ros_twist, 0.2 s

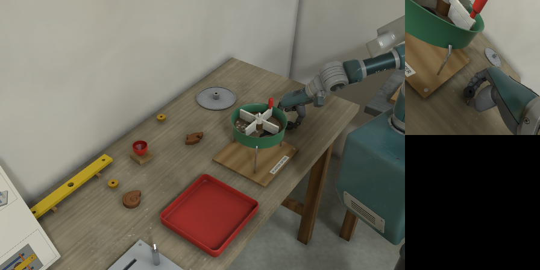R 484 -157 28, 1 0 -100, 86 52 1, 21, tips 14 28 124, 24 65 126, 7 62 125, -10 43 56, -22 42 50. Base. Camera -253 721 935, 62 -44 -65, -60 -80 -2

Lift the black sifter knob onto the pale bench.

twist: {linear: {x: -0.002, y: -0.001, z: -0.013}, angular: {x: 0.00, y: 0.00, z: 0.00}}
gripper: {position: 0.006}
thumb: {thumb_x: 0.000, thumb_y: 0.000, thumb_z: 0.000}
index: {index_x: 0.000, index_y: 0.000, index_z: 0.000}
middle: {middle_x: 0.000, middle_y: 0.000, middle_z: 0.000}
ring: {ring_x: 0.000, ring_y: 0.000, ring_z: 0.000}
little: {little_x: 0.000, little_y: 0.000, little_z: 0.000}
cmd_vel: {linear: {x: 0.000, y: 0.000}, angular: {z: 0.00}}
